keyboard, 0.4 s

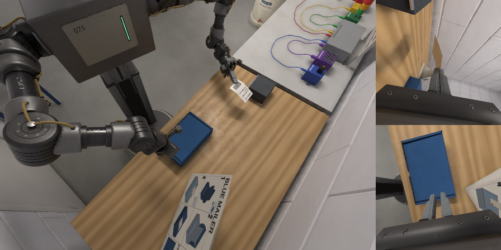R -77 768 271, 25 94 23, 75 -3 -67, 12. L 236 782 633, 27 7 -96, 6 -100 -6, 0. Base. Camera 927, -1 90 44, 100 2 0

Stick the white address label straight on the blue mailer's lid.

L> a89 f4 s70
